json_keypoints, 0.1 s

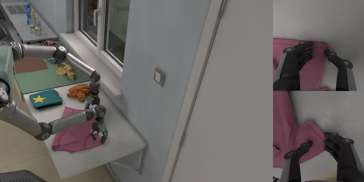R 607 -60 779, 0 0 -100, 96 -29 0, 32, tips 0 -26 145, 23 25 147, 0 24 146, -23 24 146. L 617 228 778, -3 1 -100, 96 -29 -3, 32, tips 0 26 145, 23 -24 146, 0 -24 146, -23 -24 146. Base. Camera 321 -1327 2049, 31 77 -55, 95 -29 12
{"right": {"points": [606.5, -59.9, 898.9, 581.9, -52.5, 778.8, 632.0, -67.7, 779.0], "thumb": [0.0, -25.7, 144.8], "index": [23.0, 24.6, 146.6], "middle": [0.0, 24.3, 146.2], "ring": [-23.0, 24.0, 146.3]}, "left": {"points": [620.4, 227.3, 898.2, 641.7, 220.5, 777.5, 591.8, 235.7, 779.1], "thumb": [0.0, 25.6, 144.6], "index": [23.0, -24.0, 146.2], "middle": [0.0, -24.2, 146.3], "ring": [-23.0, -24.4, 146.2]}, "base": [0.0, 0.0, 0.000]}

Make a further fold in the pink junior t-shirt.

{"right": {"points": [606.8, -60.5, 895.0, 581.7, -53.0, 775.0, 632.1, -68.3, 775.0], "thumb": [0.0, -26.7, 144.7], "index": [23.0, 24.1, 146.4], "middle": [0.0, 24.4, 146.4], "ring": [-23.0, 25.0, 146.3]}, "left": {"points": [620.4, 227.6, 895.4, 640.6, 221.1, 774.6, 592.2, 235.8, 776.3], "thumb": [0.0, 23.6, 144.6], "index": [23.0, -23.0, 146.2], "middle": [0.0, -23.2, 146.3], "ring": [-23.0, -24.2, 146.2]}}
